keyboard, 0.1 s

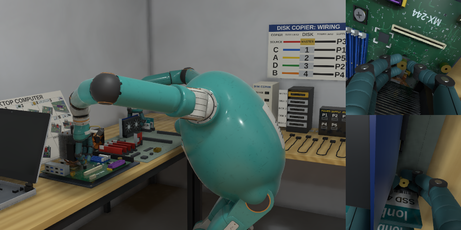R -204 480 2083, 4 100 -2, -96 5 27, 6, tips 0 -14 145, 12 4 145, -12 14 147. L -340 445 1417, -2 99 14, -22 14 -97, 6, tips 0 13 145, 12 -10 146, -12 -10 146. Base. Camera 500, 0 19 98, 100 1 0

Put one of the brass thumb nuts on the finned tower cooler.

R> r2 x6 L> x6
